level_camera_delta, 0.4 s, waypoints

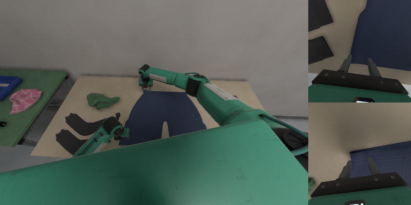R -64 698 574, 0 100 -1, 100 0 -5, 50. L -199 691 172, 1 100 0, 100 -1 -5, 50. Base. Head -11 57. Camera 1547, 0 84 54, 100 0 0

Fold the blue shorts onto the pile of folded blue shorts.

R505531499 L503531496501499500500 B500500500
